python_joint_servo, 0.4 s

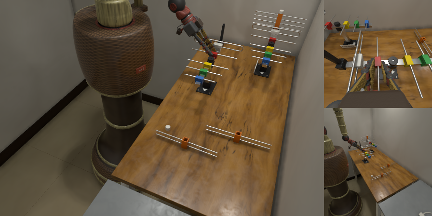R joints -60 0 67 109 41 -41 -3, 356 323 183, 64 25 -73, 36 -93 0, 19. Torso joints 372. Base. Camera 1010 -637 851, -53 51 -68, 69 72 0
arm.servo_j([-1.039, 0.004, 1.163, 1.910, 0.713, -0.708, -0.061])
arm.gripper.move(0.019)
torso.move(0.372)
base.move(0.000, 0.000, 0.000)

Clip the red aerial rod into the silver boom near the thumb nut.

arm.servo_j([-1.022, 0.028, 1.170, 1.892, 0.695, -0.677, -0.059])
arm.gripper.move(0.009)
